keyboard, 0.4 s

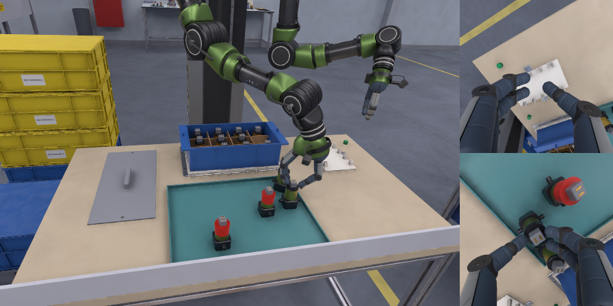R 204 468 644, -20 98 5, -93 -20 29, 25, tips 0 -21 145, 12 20 146, -12 20 147. L 495 371 917, 0 100 0, -35 0 -94, 17, tips 0 18 146, 12 -17 147, -12 -16 146. Base. Camera 561, 3 52 86, 100 -5 0

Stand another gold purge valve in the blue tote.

R> x6 thumb 0 5 0 index 0 -5 0 middle 0 -5 0 L> x1
